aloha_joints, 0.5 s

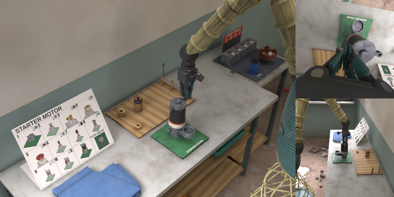R joints 155 -9 -13 126 26 -34 21, 585 -274 239, 0 1 -100, 78 63 1, 3. Torso joints 614. Camera 689 1177 1358, 4 -78 -62, -100 -5 0
[2.702, -0.158, -0.220, 2.196, 0.447, -0.585, 0.373, 0.02, 0.614]

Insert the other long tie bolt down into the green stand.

[2.704, -0.159, -0.222, 2.195, 0.446, -0.588, 0.374, 0.23, 0.614]
